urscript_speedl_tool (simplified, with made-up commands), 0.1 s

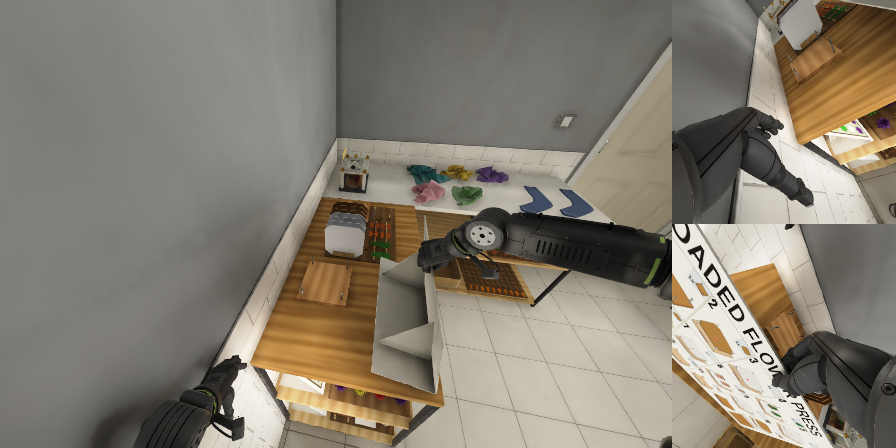R 255 473 390, 28 91 31, -96 25 13, 0, tips 13 34 105, 19 44 105, 6 43 106, -9 36 47, -18 35 43. L -226 612 155, 0 100 0, 6 0 -100, 81, tips 13 10 103, 18 -89 104, 3 -90 105, -11 -90 102, -24 -88 86. Base. Head -4 39. Camera 1594, 0 63 77, 100 0 0

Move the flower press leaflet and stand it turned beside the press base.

right: speedl(in_tool([0.155, -0.016, -0.052, -0.13, -0.01, -0.37]), a=5)
right: rq_move(255)
right: set_thumb([0.000, 0.000, 0.000])
right: set_index([0.000, 0.000, 0.000])
right: set_middle([0.000, 0.000, 0.000])
right: set_ring([0.000, 0.000, 0.000])
right: set_little([0.000, 0.000, 0.000])
left: speedl(in_tool([0.000, 0.000, 0.000, 0.00, 0.00, 0.00]), a=5)
left: rq_move(0)
left: set_thumb([0.000, 0.000, 0.000])
left: set_index([0.000, 0.000, 0.000])
left: set_middle([0.000, 0.000, 0.000])
left: set_ring([0.000, 0.000, 0.000])
left: set_little([0.000, 0.000, 0.000])
set_base([0.000, 0.000, 0.00])
set_head([0.00, 0.00])
